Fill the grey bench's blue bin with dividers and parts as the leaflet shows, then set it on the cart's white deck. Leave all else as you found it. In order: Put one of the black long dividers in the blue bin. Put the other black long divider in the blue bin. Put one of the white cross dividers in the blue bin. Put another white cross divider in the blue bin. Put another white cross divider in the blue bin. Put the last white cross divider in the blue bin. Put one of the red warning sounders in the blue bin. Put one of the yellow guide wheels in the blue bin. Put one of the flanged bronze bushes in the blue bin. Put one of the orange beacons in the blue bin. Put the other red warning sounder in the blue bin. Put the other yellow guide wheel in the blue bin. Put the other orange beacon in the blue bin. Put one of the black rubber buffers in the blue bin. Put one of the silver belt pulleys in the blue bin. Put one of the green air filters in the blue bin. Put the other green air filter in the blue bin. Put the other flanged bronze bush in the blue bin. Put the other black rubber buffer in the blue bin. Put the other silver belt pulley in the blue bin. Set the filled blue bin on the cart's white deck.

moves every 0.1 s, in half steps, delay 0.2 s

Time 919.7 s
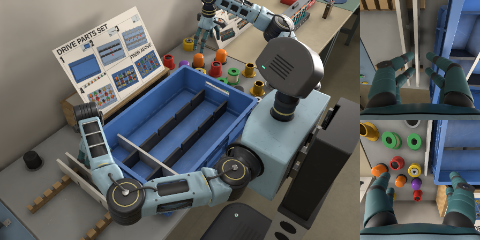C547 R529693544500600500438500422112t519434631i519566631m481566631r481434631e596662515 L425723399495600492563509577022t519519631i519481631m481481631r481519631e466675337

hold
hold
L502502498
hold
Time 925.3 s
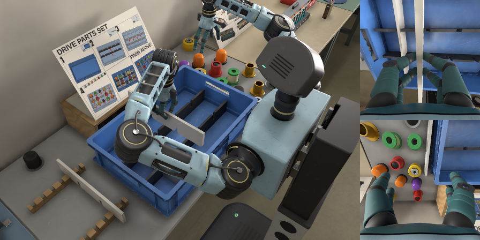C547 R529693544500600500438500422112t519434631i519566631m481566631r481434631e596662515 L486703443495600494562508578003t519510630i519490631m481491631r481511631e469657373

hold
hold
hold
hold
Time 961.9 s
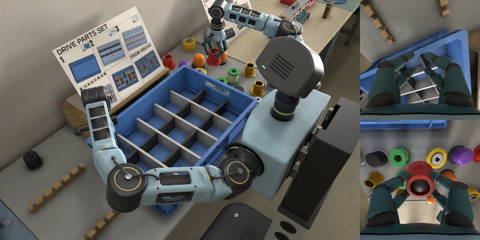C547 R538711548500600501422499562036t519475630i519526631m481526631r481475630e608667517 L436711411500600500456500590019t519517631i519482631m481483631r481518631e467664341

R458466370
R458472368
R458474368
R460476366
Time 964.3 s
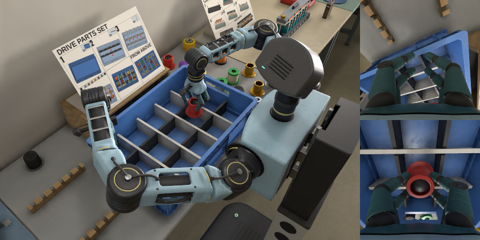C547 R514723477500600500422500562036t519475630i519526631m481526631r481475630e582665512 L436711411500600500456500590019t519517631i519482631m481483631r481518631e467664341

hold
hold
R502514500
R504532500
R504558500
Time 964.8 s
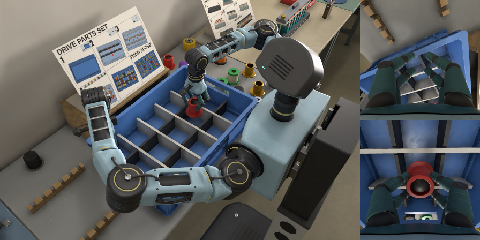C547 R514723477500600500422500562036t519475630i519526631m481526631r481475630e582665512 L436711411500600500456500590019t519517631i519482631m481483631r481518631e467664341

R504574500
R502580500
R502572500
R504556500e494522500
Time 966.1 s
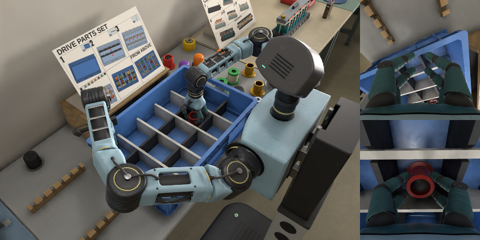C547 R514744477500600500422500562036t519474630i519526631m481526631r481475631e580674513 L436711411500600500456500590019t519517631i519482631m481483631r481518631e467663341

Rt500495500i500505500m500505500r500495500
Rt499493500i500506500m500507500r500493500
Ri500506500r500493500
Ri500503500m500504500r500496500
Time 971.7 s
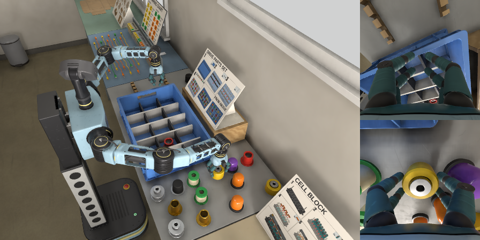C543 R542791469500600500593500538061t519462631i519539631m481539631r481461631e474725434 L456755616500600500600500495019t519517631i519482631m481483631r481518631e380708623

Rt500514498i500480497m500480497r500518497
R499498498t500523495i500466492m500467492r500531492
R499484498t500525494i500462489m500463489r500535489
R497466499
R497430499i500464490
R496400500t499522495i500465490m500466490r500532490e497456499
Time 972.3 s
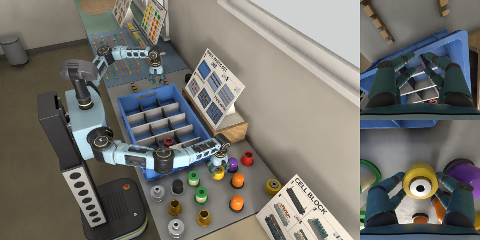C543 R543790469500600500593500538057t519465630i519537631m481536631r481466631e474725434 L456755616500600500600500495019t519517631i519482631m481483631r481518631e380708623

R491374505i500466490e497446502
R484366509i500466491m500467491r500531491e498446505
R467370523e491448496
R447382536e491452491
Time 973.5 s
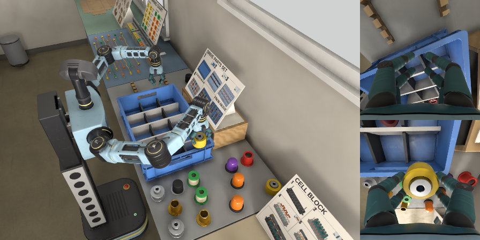C543 R513748492501600500593499538057t519464630i519537631m481536631r481466631e470705428 L456755616500600500600500495019t519517631i519482631m481483631r481518631e380708623

R387512581
R387516581e509492541
R387518581e509490550
R386520579e509490557
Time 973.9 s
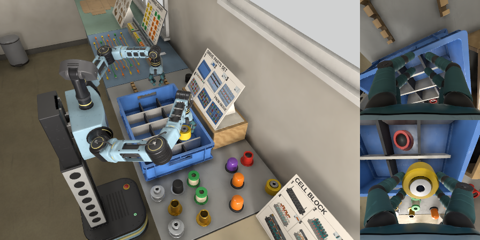C543 R494751506501600500593499538057t519464630i519537631m481536631r481466631e472705433 L456755616500600500600500495019t519517631i519482631m481483631r481518631e380708623

R388520578e507492567
R389520580e505492575
R389520580e503494583
R387520581e498496588
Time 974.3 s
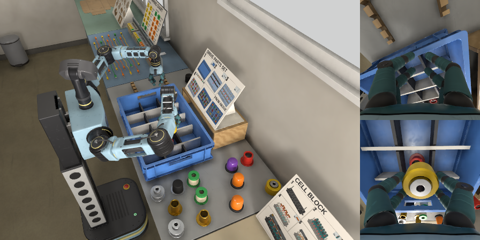C543 R477754518501600499593500538057t519464630i519537631m481536631r481466631e473703441 L456755616500600500600500495019t519517631i519482631m481483631r481518631e380708623

R386520579e492496593
R388520578e485496597
R388520578e478498601
R389520580e471498603
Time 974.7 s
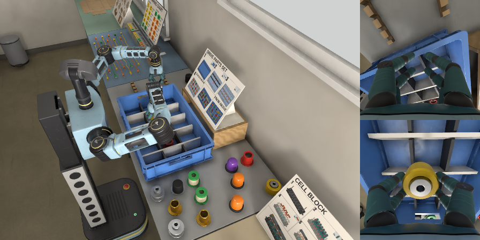C543 R458758533501600499593500538057t519464630i519537631m481536631r481466631e473702456 L456755616500600500600500495019t519517631i519482631m481483631r481518631e380708623

R389518580
R391520576
R403526565
R422530553
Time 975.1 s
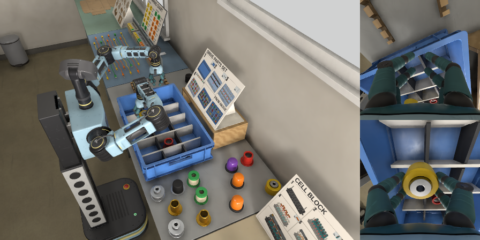C543 R439762547501600499593500538057t519464630i519537631m481536631r481466631e468701474 L456755616500600500600500495019t519517631i519482631m481483631r481518631e380708623

R450532533
R470528517
R487516505
hold
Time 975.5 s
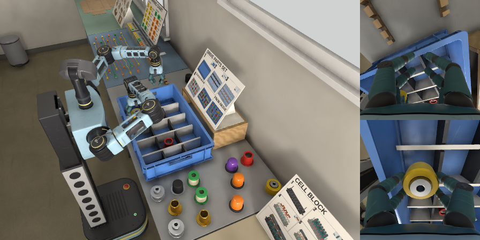C543 R427767556500600499593500538057t519464630i519537631m481536631r481466631e461703488 L456755616500600500600500495019t519517631i519482631m481483631r481518631e380708623

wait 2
R499498498
hold
R501498497
R500498496
R500498496
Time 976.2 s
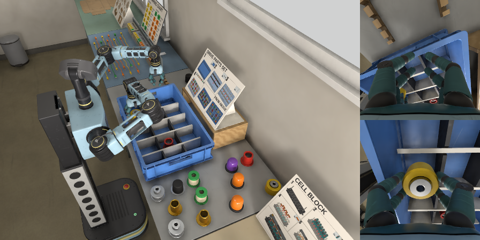C543 R426769557500600500593500538057t519464630i519537631m481536631r481466631e461705489 L456755616500600500600500495019t519517631i519482631m481483631r481518631e380708623

hold
hold
R501512497
R503530498
R503556498
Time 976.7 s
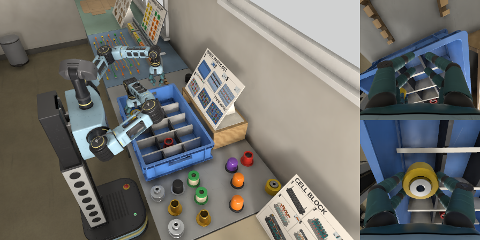C543 R426770557500600500593500538057t519464630i519537631m481536631r481466631e461705489 L456755616500600500600500495019t519517631i519482631m481483631r481518631e380708623

R501574497e500530512
R498578497e500534512
R498570497e499530510
R498552497i501467491m501468491r501530491e497524511
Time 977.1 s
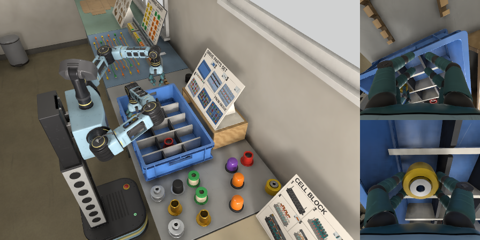C543 R427782557500600500593500538057t519464630i519537631m481536631r481466631e461710491 L456755616500600500600500495019t519517631i519482631m481483631r481518631e380708623

R498536497i501467491m501468491r501530491
R498518497i501467491m501468491r501530491
Ri501467491m501468491r501530491
Ri501467491m501468491r501530491
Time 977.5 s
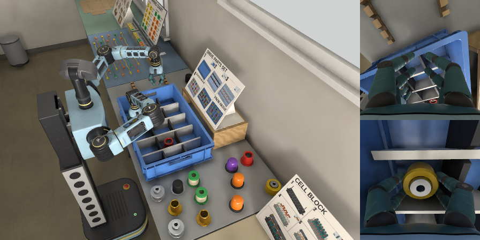C543 R427790557500600500593500538057t519464630i519537631m481536631r481466631e461713492 L456755616500600500600500495019t519517631i519482631m481483631r481518631e380708623

Ri501467491m501468491r501530491
Ri501467491m501468491r501530491
R501500497t499516498i501475495m501475495r501523495
Rt500505499i500491499m500491499r500508499
R501498497t500499500i500501500m500501500r500499500
Rt500497500i500503500m500503500r500497500
Rt500496500i500505500m500505500r500496500
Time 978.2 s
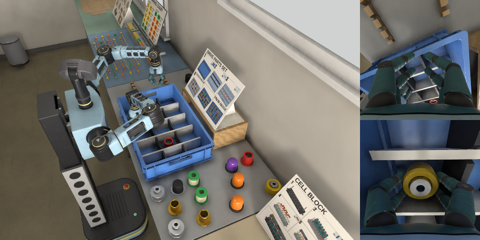C543 R427790557500600500593500538059t519463631i519538631m481537631r481465631e461714492 L456755616500600500600500495019t519517631i519482631m481483631r481518631e380708623

Rt500495500i500506500m500506500r500493500
R499498498t499495500i500506500r500493500
Rt499498501i500506500m500502500r500496500
hold
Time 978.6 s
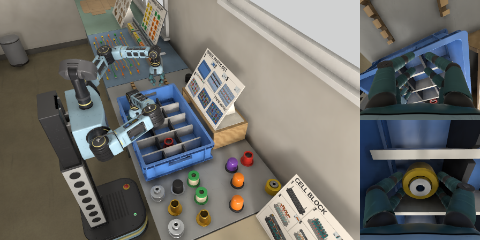C543 R427790557500600500593500538067t519459631i519542631m481542631r481460631e461714492 L456755616500600500600500495019t519517631i519482631m481483631r481518631e380708623

hold
R499484498
R502468495
R514444481
R531428462
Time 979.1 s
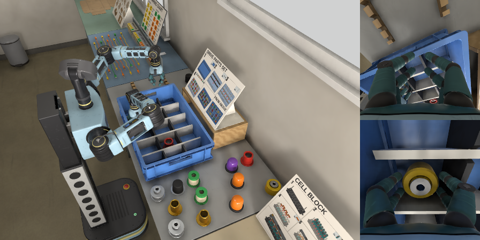C543 R427788557500600500593500538072t518457632i519546631m481543631r481457631e461713491 L456755616500600500600500495019t519517631i519482631m481483631r481518631e380708623

R552426437i500498500
R569436418i500497500e541462409
R579450408i500496500
R583460403
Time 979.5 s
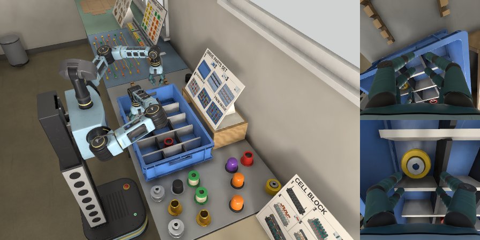C543 R433777550500600501593500538073t518457632i519546631m481543631r481457631e465708484 L456755616500600500600500495019t519517631i519482631m481483631r481518631e380708623

R584468401
R585476398
R588480399e514500380
R587482397e504502383
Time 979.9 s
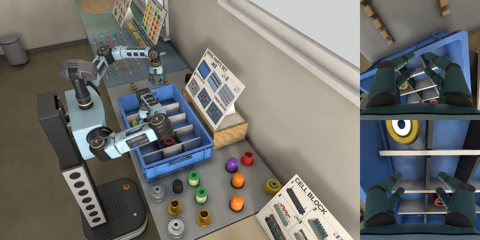C543 R450770531500600501593500538069t518457632i519543631m481543631r481457631e473704458 L456755616500600500600500495019t519517631i519482631m481483631r481518631e380708623

R587484397e496506386
R584486396e488510388
R581484391e479512388
R575482387e470510393
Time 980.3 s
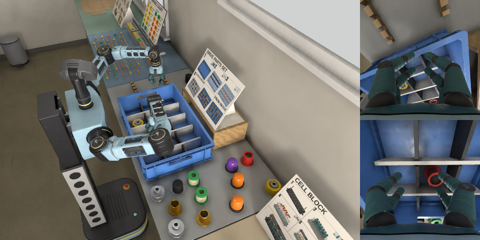C543 R465767514500600501593500538069t518457632i519543631m481543631r481457631e473705437 L456755616500600500600500495019t519517631i519482631m481483631r481518631e380708623

R567480382
R560478382
R557478381
R557478381
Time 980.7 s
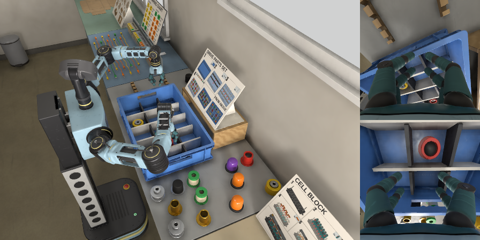C543 R476764496500600501593500538069t518457632i519543631m481543631r481457631e468707422 L456755616500600500600500495019t519517631i519482631m481483631r481518631e380708623

R558480378
R558480378
R558482378
R558484378
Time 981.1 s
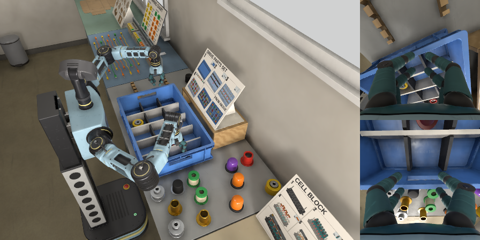C543 R486760476500600501593500538069t518457632i519543631m481543631r481457631e459711406 L456755616500600500600500495019t519517631i519482631m481483631r481518631e380708623

R558488378
R558490378
R558494378
R556500379
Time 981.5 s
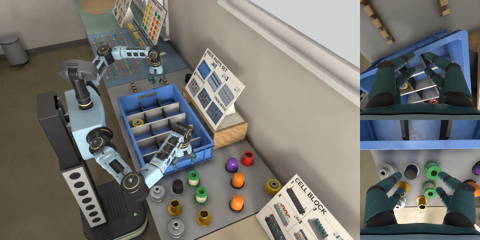C543 R498757452500600501593500538069t518457632i519543631m481543631r481457631e448717395 L456755616500600500600500495019t519517631i519482631m481483631r481518631e380708623

R556506379
R556510379
R556520379
R556532382
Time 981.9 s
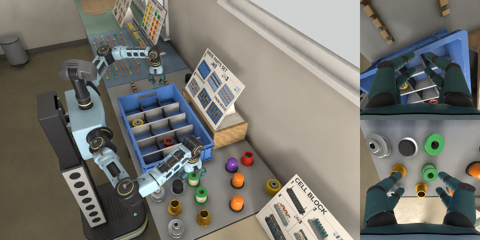C543 R509758431499600501593500538069t518457632i519543631m481543631r481457631e444719392 L456755616500600500600500495019t519517631i519482631m481483631r481518631e380708623

R552548391
R547564403
R533574427
R520576450
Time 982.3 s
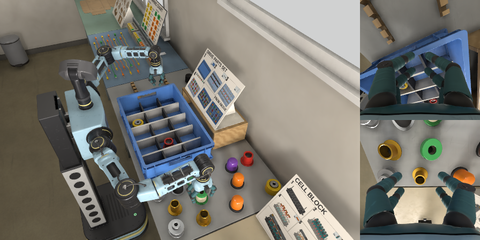C543 R518766412499600501593500538069t518457632i519543631m481543631r481457631e445720392 L456755616500600500600500495019t519517631i519482631m481483631r481518631e380708623

R510562472
R502544487
R498524497
hold
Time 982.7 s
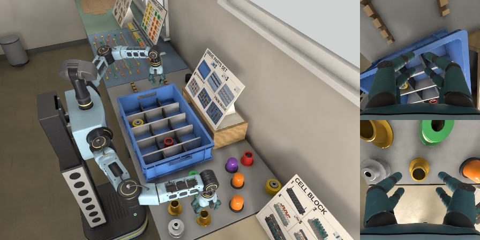C543 R521776405499600501593500538069t518457632i519543631m481543631r481457631e445721392 L456755616500600500600500495019t519517631i519482631m481483631r481518631e380708623

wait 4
R498498501
R497496502
hold
hold
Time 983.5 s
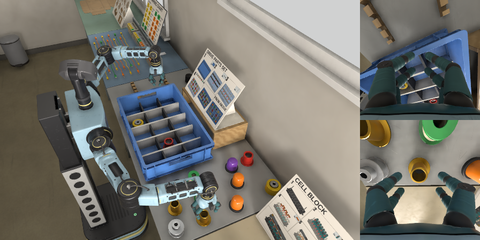C543 R521779405500600500593500538069t518457632i519543631m481543631r481457631e445722392 L456755616500600500600500495019t519517631i519482631m481483631r481518631e380708623

R498498501
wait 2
R494510501t500511500i500489500m500489500r500511500
R491522500t500505500i500491500m500491500r500509500
R491540500t500503500i500496500m500497500r500504500
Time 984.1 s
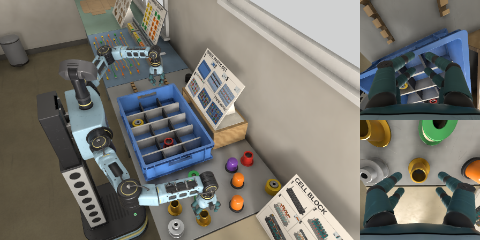C543 R521778405500600500593500538069t518458632i519543631m481543631r481457631e445722392 L456755616500600500600500495019t519517631i519482631m481483631r481518631e380708623

R493548499t500504500i500495500m500495500r500505500
R496546500t500509498i500488498m500488498r500512498
R497534499t500504500i500496500m500496500r500504500
Rt500507498i500489498m500489498r500511498
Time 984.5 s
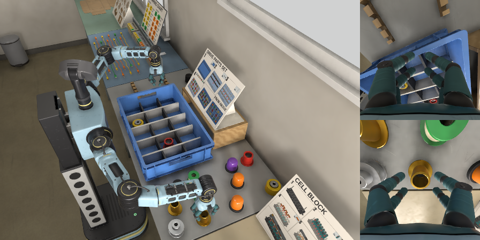C543 R520786405500600500593500538054t518465632i519535631m481535631r481465631e445723392 L456755616500600500600500495019t519517631i519482631m481483631r481518631e380708623

R498506501t500499501i500503501m500503501r500497501
Rt500499500m500503500
hold
Ri500503500
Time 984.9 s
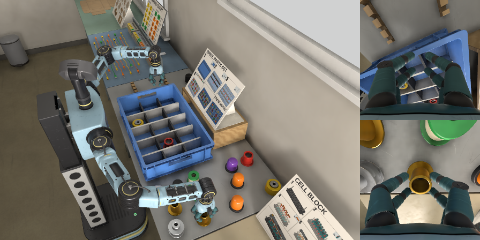C543 R520789405500600500593500538041t518470631i519527631m481528631r481473631e445723392 L456755616500600500600500495019t519517631i519482631m481483631r481518631e380708623

Rt500506500i500493500m500494500r500507500
Rt500512500i500488500m500488500r500512500
R497502499t500512500i500488500r500513500
Rt500511500i500489500m500488500r500511500
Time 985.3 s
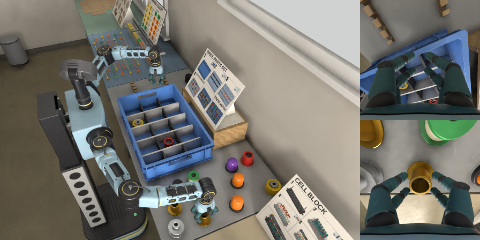C543 R520789405500600500593500538037t518474631i519526631m481527631r481474631e445723392 L456755616500600500600500495019t519517631i519482631m481483631r481518631e380708623

Rt500504498i500492497m500493498r500508497
Rt500509496i500482493m500485494r500515493
Rt500515493i500473487m500475488r500524488
Rt500513495i500477490m500479491r500521491
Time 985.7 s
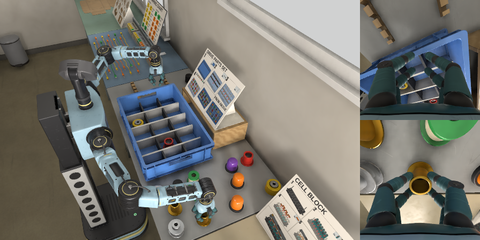C543 R520789405500600500593500538025t518480631i519521631m481521631r481481631e445723392 L456755616500600500600500495019t519517631i519482631m481483631r481518631e380708623

R498496501
R498484501 L497490502
R497466502 L493482508
R496432505t499514495i500475489m500478490r500524489 L486476524
R492404511t499516493i500472486m500475488r500527487 L478478542
